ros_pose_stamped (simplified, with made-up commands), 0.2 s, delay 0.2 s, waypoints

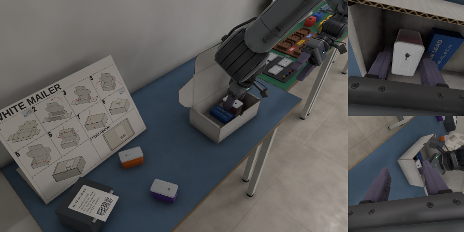R -43 -59 971, 60 54 -59, 55 25 79, 60. L 187 -20 842, 16 -16 -97, 71 71 0, 51. Base. Camera 372 843 1563, 4 -73 -68, -100 -6 0
right_pose: {position: {x: -0.0425, y: -0.0587, z: 0.9707}, orientation: {x: 0.434, y: 0.778, z: 0.430, w: 0.143}}
right_gripper: {position: 0.0597}
left_pose: {position: {x: 0.1869, y: -0.0202, z: 0.8420}, orientation: {x: 0.379, y: 0.918, z: -0.045, w: 0.106}}
left_gripper: {position: 0.0508}
base: {forward: 0.0000, left: 0.0000, turn_left: 0.000}

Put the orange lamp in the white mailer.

right_pose: {position: {x: -0.0424, y: -0.0588, z: 0.9706}, orientation: {x: 0.434, y: 0.778, z: 0.430, w: 0.143}}
left_pose: {position: {x: 0.1857, y: -0.0191, z: 0.8652}, orientation: {x: 0.375, y: 0.920, z: -0.044, w: 0.105}}
left_gripper: {position: 0.0535}
base: {forward: 0.0000, left: -0.0001, turn_left: 0.000}
